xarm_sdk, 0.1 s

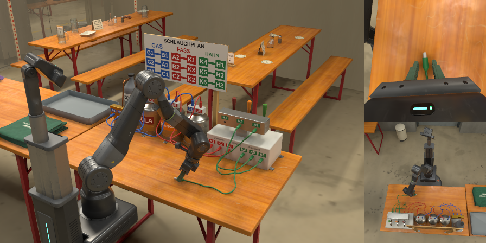R 428 -190 23, -8 42 -90, 98 20 0, 34. Base. Camera -946 -1060 1099, 76 48 -43, 53 -85 -1
arm.set_servo_cartesian([427.9, -189.5, 23.3, 179.9, -25.3, 101.3])
arm.set_gripper_position(263)
base.move(0.0, 0.0, 0.0)

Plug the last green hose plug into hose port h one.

arm.set_servo_cartesian([428.2, -189.4, 17.6, 179.9, -25.0, 101.4])
base.move(-0.1, 0.0, 0.0)
